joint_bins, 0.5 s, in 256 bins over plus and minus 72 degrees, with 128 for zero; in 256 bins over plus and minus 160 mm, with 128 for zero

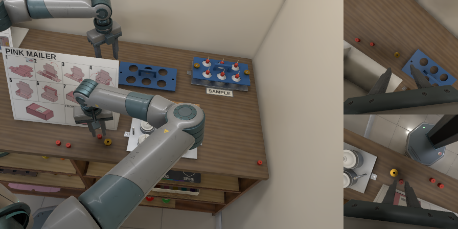R joints 85 11 -106 110 -101 76 -124, 467 31 44, 0 0 -100, -70 71 0, 28. L joints 85 28 -89 72 86 -88 -61, 732 203 131, 0 0 -100, 97 -26 0, 67. Torso joints 785. Base. Camera 171 -388 950, 50 22 -84, 55 -83 12

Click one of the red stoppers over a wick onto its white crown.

125 127 126 126 125 126 128 55 128 128 128 128 128 128 128 133 128 128 128 128
